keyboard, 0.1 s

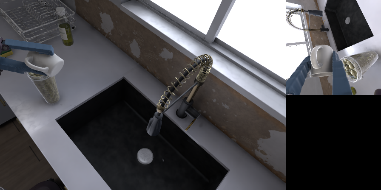R -299 548 486, 83 52 22, -46 85 -25, 81. Camera 1714, 10 80 59, 99 -12 0

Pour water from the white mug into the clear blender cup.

> a1 f1 i1 j2 x9
